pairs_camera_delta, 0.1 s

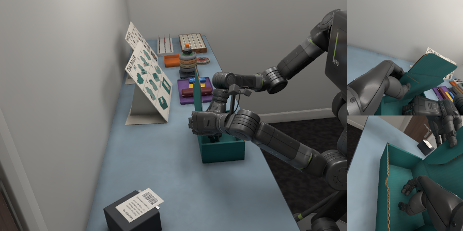R 174 84 1268, 9 87 49, -50 46 -73, 25, tips 15 27 124, 24 67 125, 7 67 125, -9 40 66, -21 39 59. L 94 -4 1103, -1 -13 99, 100 -9 0, 1, tips 17 -38 122, 20 -54 125, 4 -55 125, -12 -62 120, -28 -68 109. Base. Camera 1617, -8 -87 -48

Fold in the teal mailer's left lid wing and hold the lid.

R: position x=+5 y=+11 z=+9 rotation rx=+1.2 ry=+0.3 rz=-0.8 grip=+3 thumb thumb_x=+0 thumb_y=-1 thumb_z=+0 index index_x=+1 index_y=+5 index_z=+1 middle middle_x=-1 middle_y=+0 middle_z=+0 ring ring_x=+0 ring_y=+0 ring_z=+0 little little_x=+0 little_y=+0 little_z=+0 | L: position x=-5 y=+1 z=+2 rotation rx=+0.0 ry=+0.1 rz=-0.1 grip=-1 thumb thumb_x=+1 thumb_y=-28 thumb_z=-14 index index_x=-1 index_y=+24 index_z=-13 middle middle_x=+1 middle_y=+12 middle_z=-6 ring ring_x=+0 ring_y=+2 ring_z=+0 little little_x=+0 little_y=+1 little_z=+0 | base forward=+0 left=+0 turn_left=+0.0
